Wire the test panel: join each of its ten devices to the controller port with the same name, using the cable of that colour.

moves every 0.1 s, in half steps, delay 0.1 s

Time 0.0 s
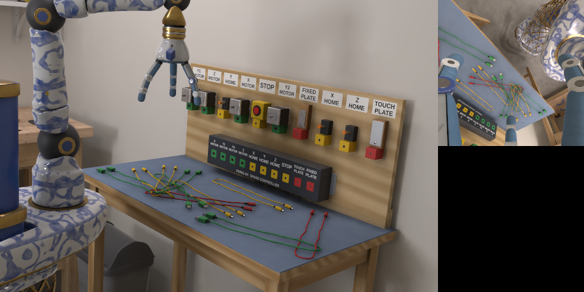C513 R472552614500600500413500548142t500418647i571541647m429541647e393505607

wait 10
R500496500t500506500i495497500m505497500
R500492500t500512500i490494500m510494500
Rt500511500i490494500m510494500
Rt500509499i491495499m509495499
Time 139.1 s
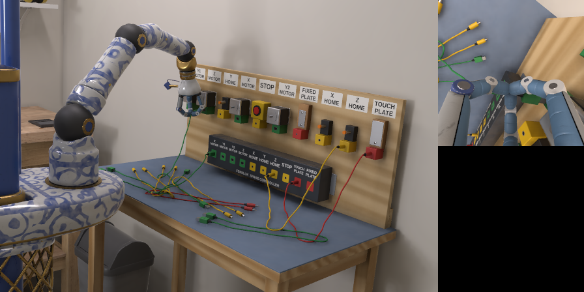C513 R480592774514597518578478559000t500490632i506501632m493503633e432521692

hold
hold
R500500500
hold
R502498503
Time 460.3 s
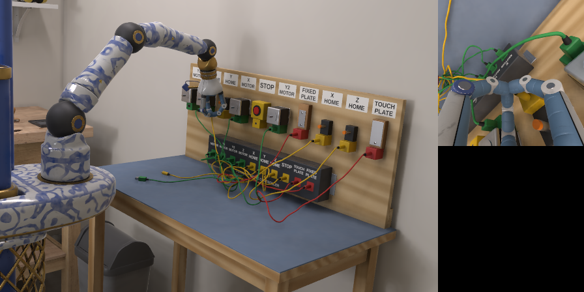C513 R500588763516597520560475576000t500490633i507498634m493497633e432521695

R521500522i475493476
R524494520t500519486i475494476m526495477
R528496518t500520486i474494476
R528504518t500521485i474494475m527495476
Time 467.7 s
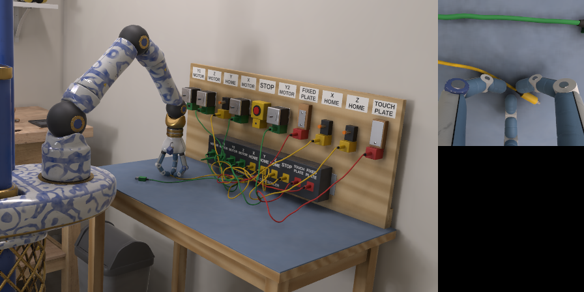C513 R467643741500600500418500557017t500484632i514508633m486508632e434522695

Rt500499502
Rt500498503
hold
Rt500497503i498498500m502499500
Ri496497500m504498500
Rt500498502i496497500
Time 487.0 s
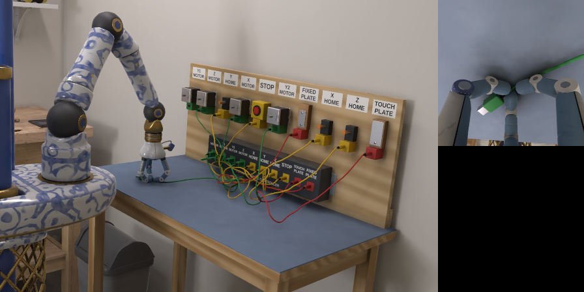C513 R450644721501600500534500406008t500491633i514509630m492505633e413514696

Rt500503498i497498500m505497497
Rt500506496i493496498m508495494
Rt500507495i492495497m509494493
hold
Rt500506496
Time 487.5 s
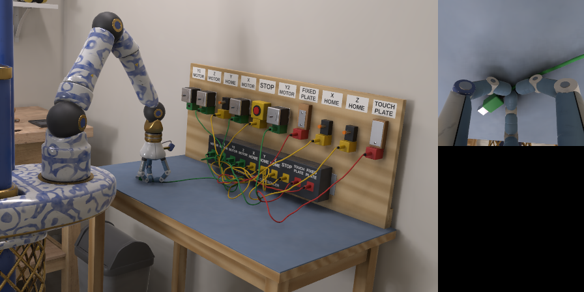C513 R450644721501600500534500406006t500492632i514508630m493504632e413514696

hold
hold
R498496501
R498488501
R500482500t500505497i497498499m507495495
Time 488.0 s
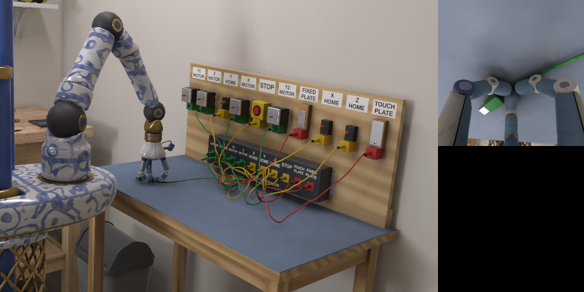C513 R450644721500600500534500406003t500492632i511506629m493505632e413513696

R500478500t500503498i501501502m505496497
R500474500t500503499i503501503m504497498
R500466500i502501502
R499462498
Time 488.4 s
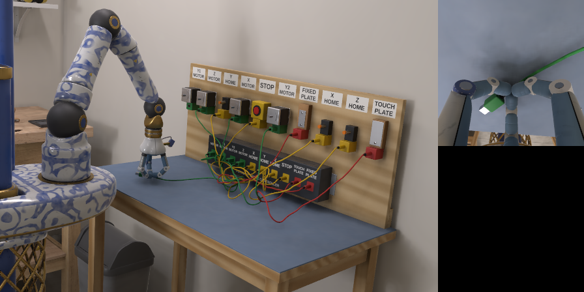C513 R450639721500600500534500406002t500492632i509505629m493505632e411511694

R500460500t500504498m505496497
R500464500498502501500
R500472500
R502484499
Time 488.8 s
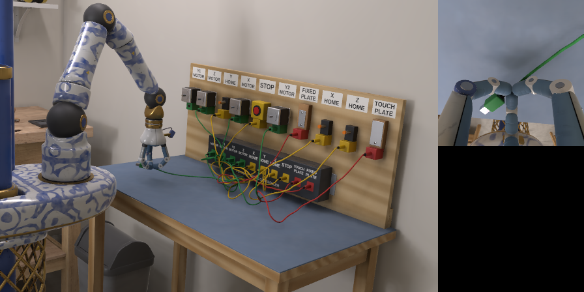C513 R450631721500600500534500406002t500492633i510506630m493505633e408507689

Ri499500500
R500500500
hold
hold
Rt500504497
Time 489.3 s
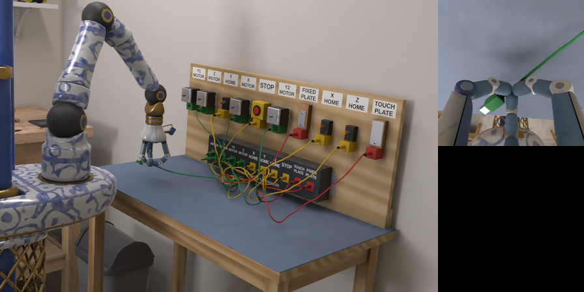C513 R450629721500600499534500406002t500492633i509506630m493505633e407507688

R499498503500492500500
R497494507500478500500
R496490512500468500500
R494488513500462500500
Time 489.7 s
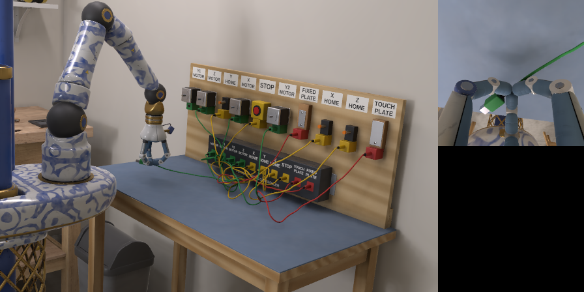C513 R450629722500600499543499410002t500492633i509506630m493505633e407506687

R494488513501458502500
R495488515501454502500i499499499m506495496
R495488515500452500500
R493486516500450500500t500505496m507495495
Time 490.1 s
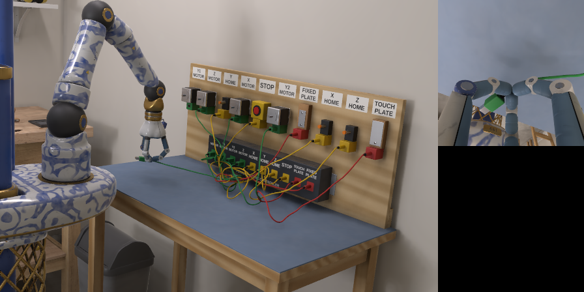C513 R449626725500600500570500428002t500492633i509506630m493505633e407506686

R492486517500448500500t500506496i498498499m508494495
R492486517500444500500i497498499m509494494
R493486519501442502500i498499499m508494494
R493484519501440502500i499500500m507494495
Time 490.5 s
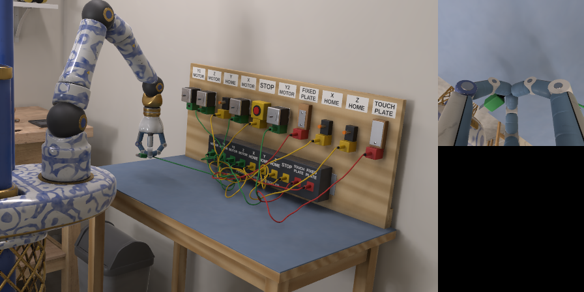C513 R447623729500600499592499462001t500493633i508505630m493505633e408505684

R493484519500438500500t500506496i499499499m508494494
R493484519500436500500t500507495i498498498m509493493
R493484519501436502500t500508495i497498498m510493493
R490484518501432502500t500508494i496498497m511492492
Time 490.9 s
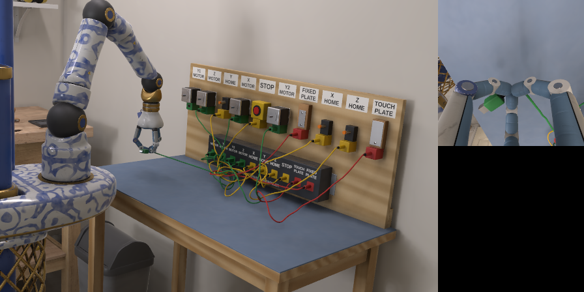C513 R446620732501600500600499502000t500493633i508505630m493506633e409505683

R491484520500430500500
R491484520500430500500t500508494i496497497
R491484520500428500500t500507495i497498498m510492493
R492484521501428502500t500508494i496497497m511492491
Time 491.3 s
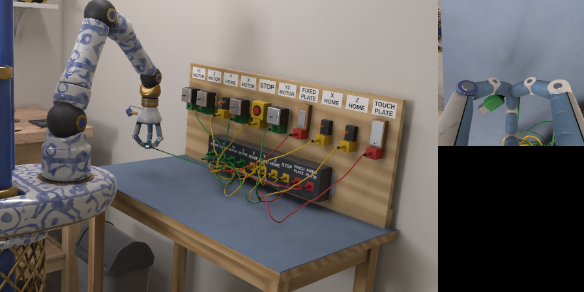C513 R444616737500600500582500557000t500494633i507505630m493506634e410504682

R492484521500426500500t500507495i497498498m510492492
R492484521500426500500i498498498m509493493
R491484520500426500500i497498498m510492492
R494486520501424502500t500508494i496497497m511492491
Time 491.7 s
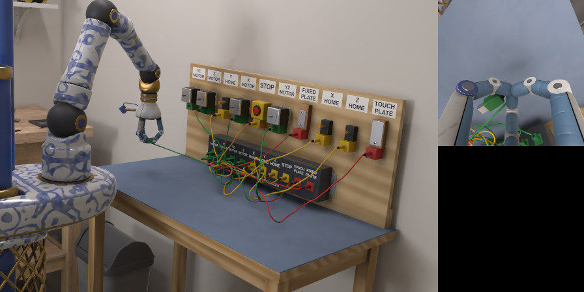C513 R442613741500600500541500591000t500493634i507505630m493506634e412504681

R494486520501424502500i497498498m510492492
R492484521500424500500i496498497m511492491
R493484523500424500500i497498498m510492493
R493486523500424500500i496497497m511492491
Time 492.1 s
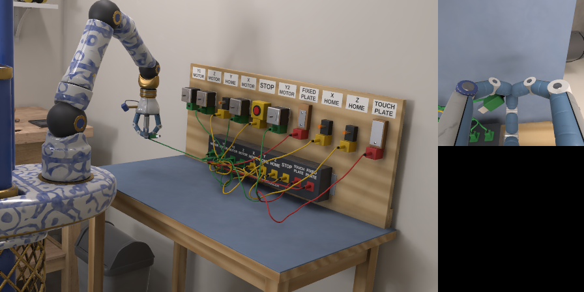C513 R441609746500600500485500599000t500493634i507505630m493506634e414505681

R495486522500424500500m512492491
R495486522500424500500t500509494
R495486522501426502500
R493486523501426502500
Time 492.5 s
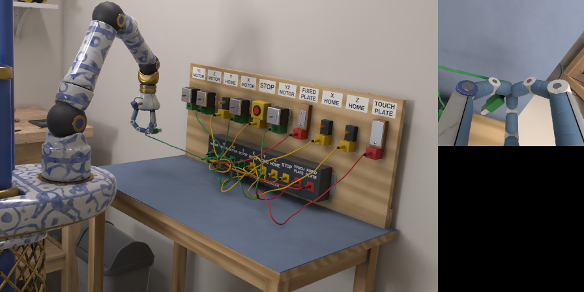C513 R440607750500600500434500575000t500493634i507504630m493506634e416506682

R493486523500428500500i495497496m512491490
R493488523500430500500
R496488524502430499500
R496486524503432501500
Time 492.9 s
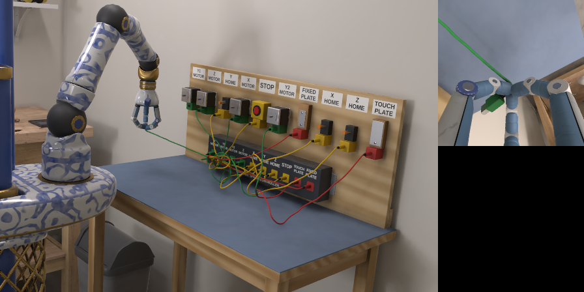C513 R439604755500600500405500531000t500493634i507504630m493506634e419508684

R496486524501432502500
R496488524500434500500e507510515
R494488525500438500500
R494488525500438500500
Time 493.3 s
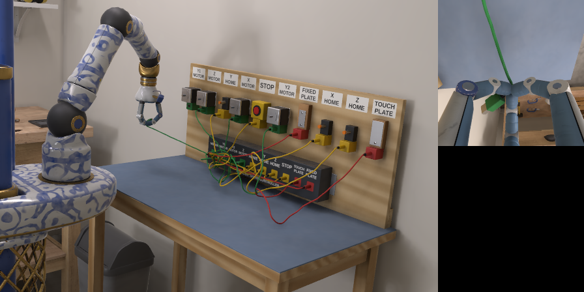C513 R438601760500600500402500481000t500493634i507504630m493506634e422510686

R497488525502440499500
R497490525500444500500
R496490524501446502500
R496490524501448502500
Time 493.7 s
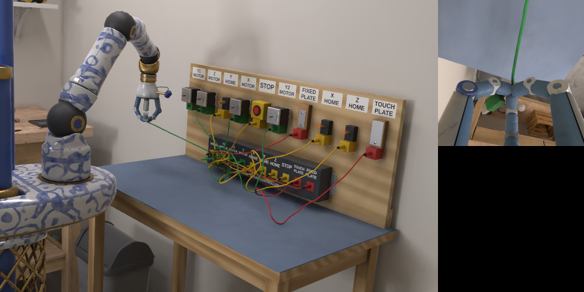C513 R438599765500600499419499441000t500494634i507504630m493506634e424512689

R496488524502452499500
R496490524502454499500
R496490524500456500500
R498490523500460500500
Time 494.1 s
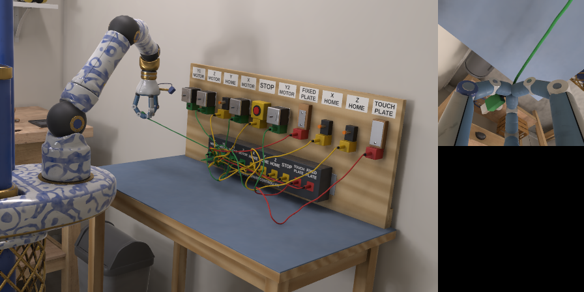C513 R438596770500600500445500416000t500494634i507505630m493506634e427515692

R496492517500472500500
R496496509500486500500
hold
hold
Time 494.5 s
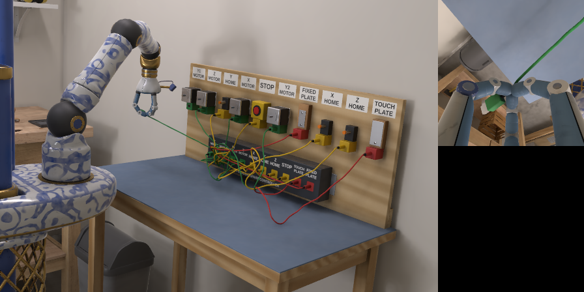C513 R438595773500600500461499408000t500494634i507505630m493506634e428518694

R496500500
R495496508500498500500
R495492519500490500500
R495490526500490500500
R495488529500494500500
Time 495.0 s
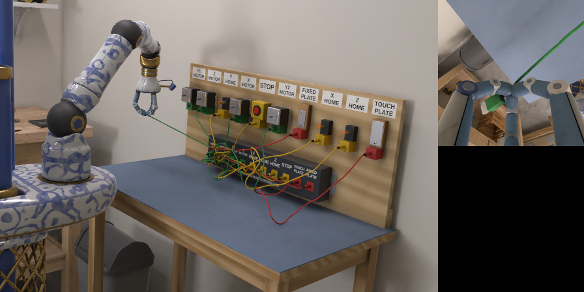C513 R437594775500600500464500407000t500494634i507505630m493506634e428519695

R495490522
R496496512
hold
hold
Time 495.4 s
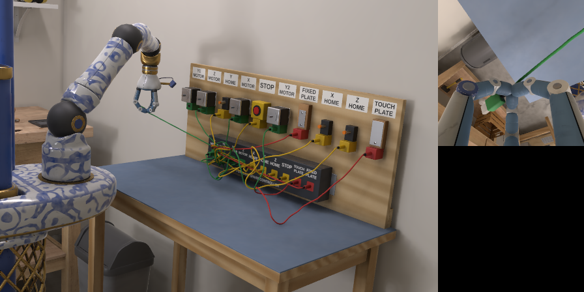C513 R437593779500600499467499406000t500494634i507505630m493506634e428522699

hold
R489498509
R481498519
R471500530
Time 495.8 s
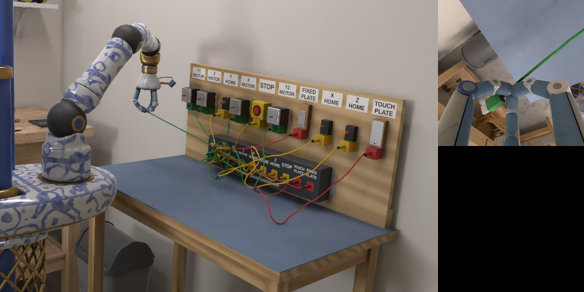C513 R436592780500600500467500406000t500494634i507505630m493506634e428522700

R467500534
R465500538
R465500535
R470500531
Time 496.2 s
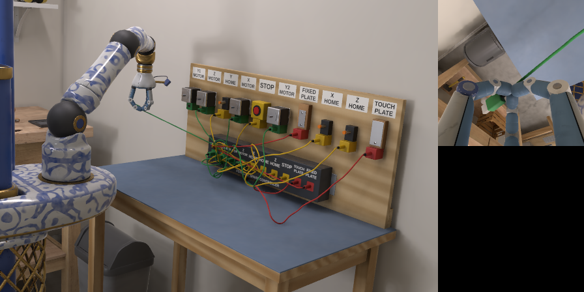C513 R431592787500600499467499406000t500494634i507505630m493506634e425527706

R475500525
R482500516
hold
hold
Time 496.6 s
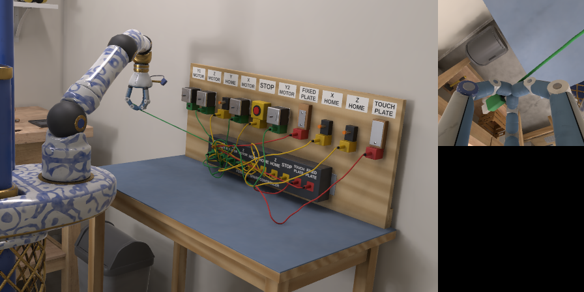C513 R427593790500600499467499406000t500494634i507505630m493506634e422530710

hold
hold
R498508497
R500518488
R504528479
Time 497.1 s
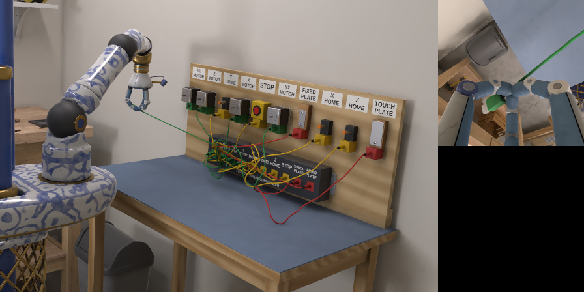C513 R428594790500600499467499406000t500494634i507505630m493506634e423530710

R507536472500500500500
R511546465500498500500
R515552460500496500500
R518558453500494500500
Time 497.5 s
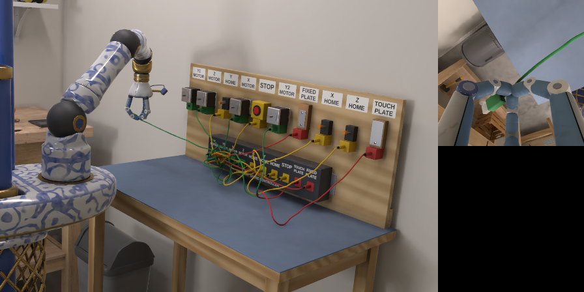C513 R429603783500600500468500405000t500494634i507505630m493506634e426526705

R520560452500494500500
R518560453500494500500
R518556456500492500500
R515548463500492500500
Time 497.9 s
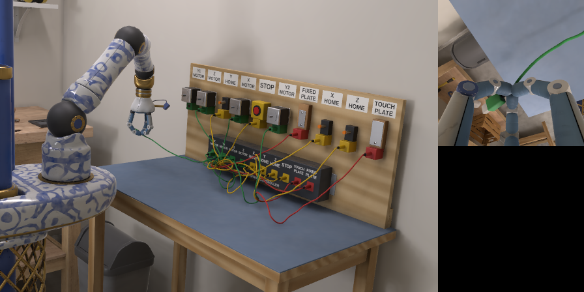C513 R433616774500600500473500404000t500494634i507505630m493506634e430523699

R513540468500494500500
R509532476500496500500t500506495i498498498m509492493
R507522481500496500500t500505497i500499500m507494495
R503512489
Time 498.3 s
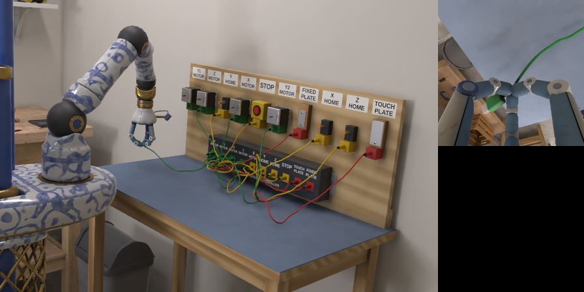C513 R436624767500600500477500403000t500494634i507505630m493506634e433523697

hold
hold
hold
R499512503
R498526504501500497500
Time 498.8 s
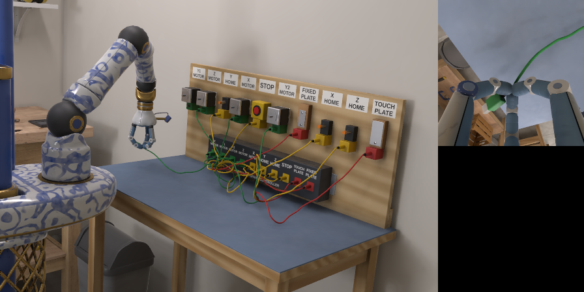C513 R436625767500600500478500402000t500494634i508505631m493506635e434523696

R497530502508500483500
R494530499517500466500
R492528498524498448500t500506496i498499499m508493494
R492526498528496436500t500507495i497498498m509492493
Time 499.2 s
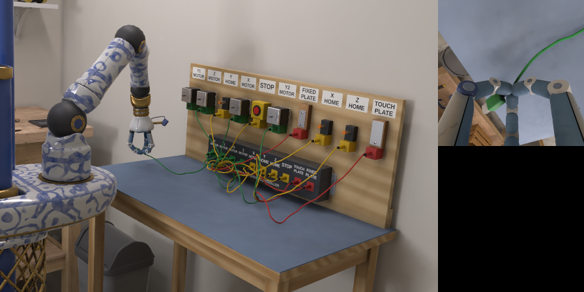C513 R436631767512599505478508403000t500494634i508505631m493506635e428521698

R490524499529494437500i496498497m510492492
R492522498525494449500t500508494i496497497m511491491
R497522499514494470500t500509493i495497496m512491490
R498520501i495496496
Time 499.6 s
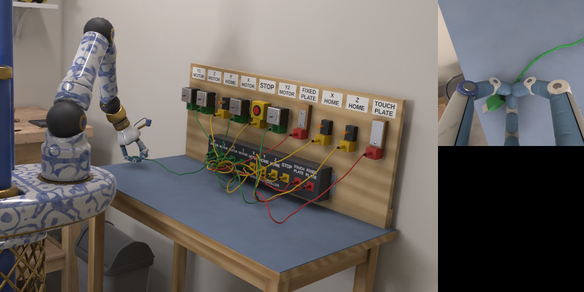C513 R435637767551583524490533406000t500494634i507505631m493506635e402519705

R502514499t500508494i496497497m511491491
Rt500506496i499499499m508493494
Rt500505496
hold
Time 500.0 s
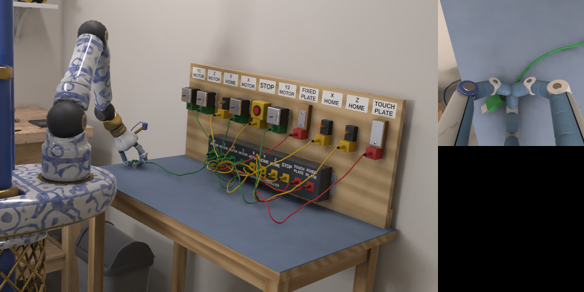C513 R435640767554580527493536407000t500494634i507505631m493506635e399521708

Ri499499499m507494494
Rt500502497i501500500m504496496
Rt500496498i503502501m498499497
Rt500492499i505503502m494501498
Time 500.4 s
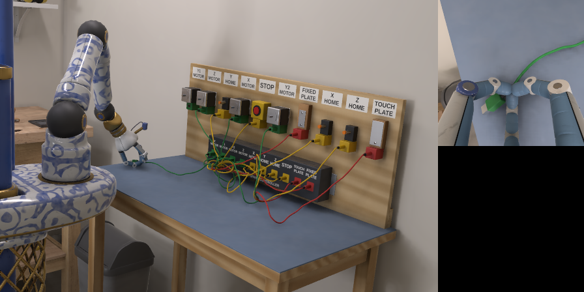C513 R435640767554580527493536407001t500493634i508505631m493506635e399521708

Rt500492499m494502499
Rm494503500
Rm494503500
hold
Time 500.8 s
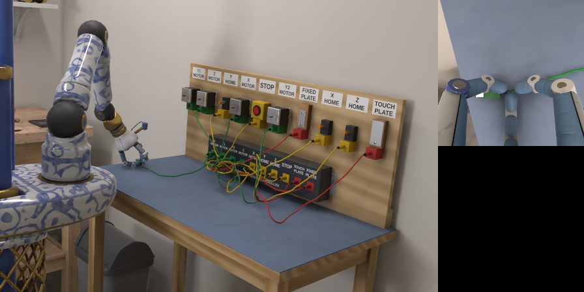C513 R435640767554580527493536407012t500485633i512507633m489506631e399521708

Rm495503502
Rm495503503
Rm495503503
Rm495503503
Rm495503503
R498500501t500499500i502501500m493504504
R498488501
R500474500499500503500m493504504
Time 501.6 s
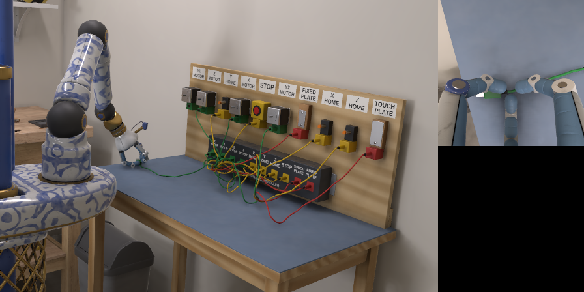C513 R435639768554580527493536407016t500484633i513508633m486508632e399521707

R502464499492500517500m498501501
R503460498483498534500m503498499
R503462498474494549500m504498498
R502462499468490559500
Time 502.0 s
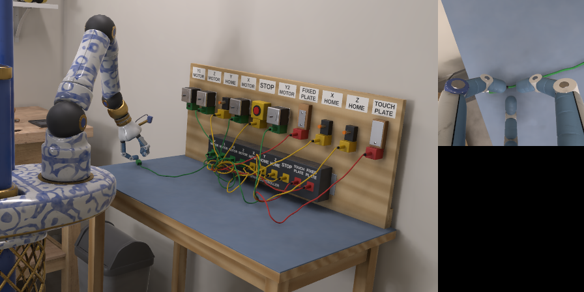C513 R435632767540589520489526404019t500483633i515509633m483510634e406516701

R501468502468488559500e625532477
R498474501472488553500e613550489
R498484501483492534500e574540494
Re531518497
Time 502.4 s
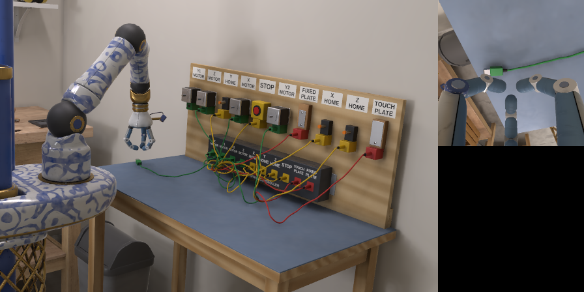C513 R434626766502600501492501400018t500483633i515509633m485509633e431521696

hold
hold
hold
hold
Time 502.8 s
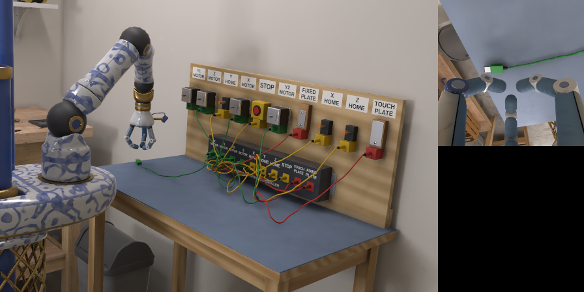C513 R434626766500600500492500400018t500483633i515509633m485509633e435523696

R502510499500514500500e507506503
R502524499500528500500e511514507
R503534501500538500500e507516512
R504540500499544498500
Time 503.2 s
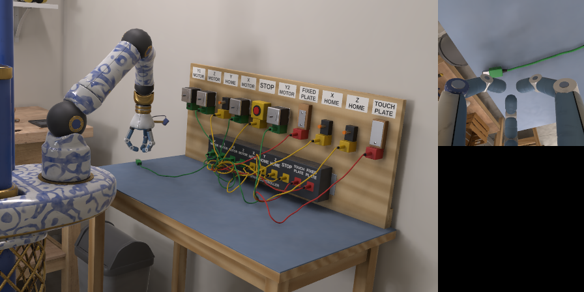C513 R434629766500600500479500402018t500483633i515509633m485509633e436525696

R503546498499542498500
R503548498500534500500
R502544499500520500500
R502536499500508500500
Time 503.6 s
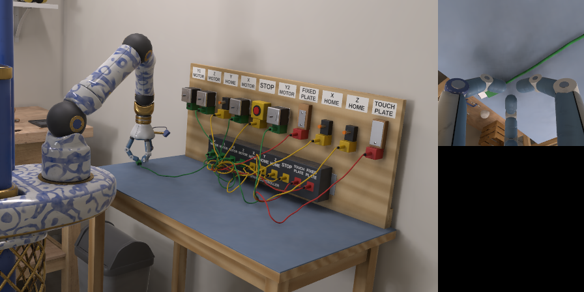C513 R435639766500600500452499412018t500483633i515509633m485509633e436529700

R500528500
R500518500
R500510500
hold
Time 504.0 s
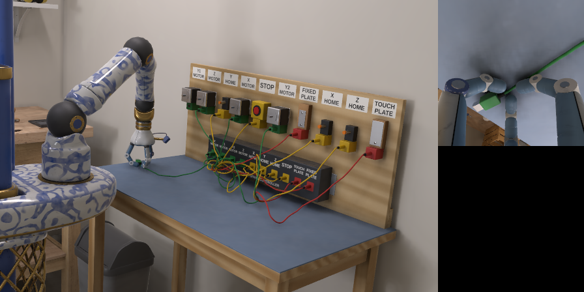C513 R435644766500600500451499413018t500483633i514508631m485509633e436531703

hold
Rt500502500i502501503m503498500
Rt500505500i502501502m505497500
hold
Rt500504500m505497500
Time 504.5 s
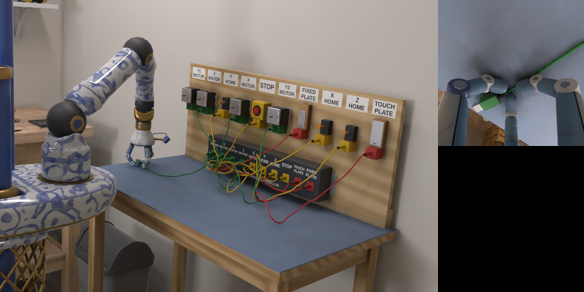C513 R435644766500600499451500413015t500485633i514509631m487508633e436531703

Rt500504500i502501502m505497500
Rt500504500
Rt500505500i502501502m505497500
Rt500505500i502501502
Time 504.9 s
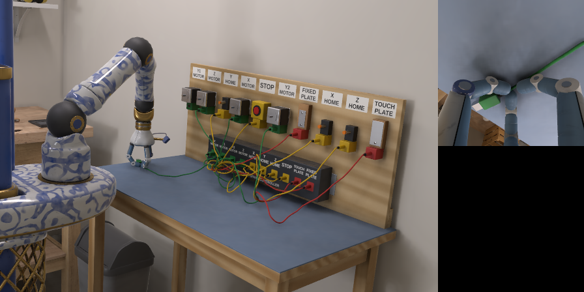C513 R435644766500600500451500413008t500491633i515509630m492505633e436532703

Rt500505499m501499499
Rt500502498i499500501m503497497
Rt500505496i496497498m507495494
Rt500507494i492495496m511492492
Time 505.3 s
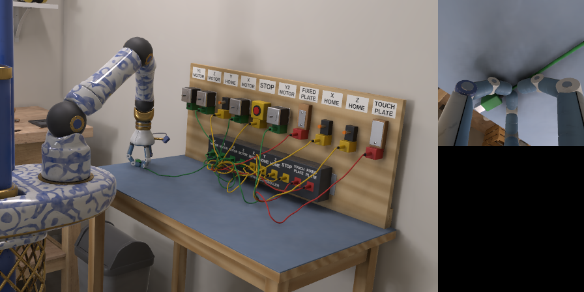C513 R435644766500600500451500413008t500492633i516510631m493506633e436531703

hold
hold
hold
hold
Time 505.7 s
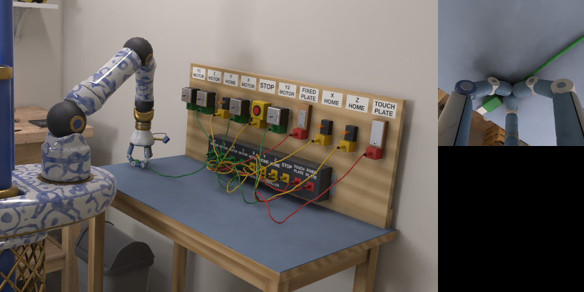C513 R435644766500600500451500413002t500493633i509505628m493505633e436532703

Rt500508495i499499500
hold
R501500497
R501494497m511492492
R502486499
R500478500t500508494m512492491
